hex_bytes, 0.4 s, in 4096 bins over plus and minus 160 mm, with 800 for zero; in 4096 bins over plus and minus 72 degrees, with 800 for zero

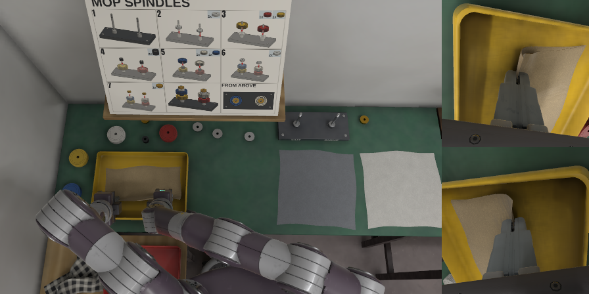R -175 1258 258, 1 90 43, -1 43 -90, 2. L -346 1259 252, 1 91 42, 1 -42 91, 2. Base. Camera 1287, 0 95 32, 100 1 0

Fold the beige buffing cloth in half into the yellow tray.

7FF82980C800800800F427FF7D98088008037F4F68800800800
